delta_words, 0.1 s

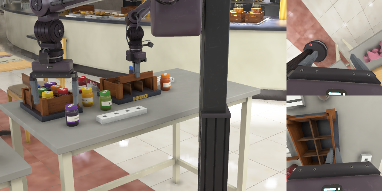R -43 462 1863, 0 100 0, 61 0 -79, 5. L -269 342 1088, 0 100 0, -99 0 10, 110. Base. Camera 586, -1 29 96, 100 2 0

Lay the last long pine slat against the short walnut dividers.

R right 1 down 3 tipaway 0 close 5 L right 1 B500500500
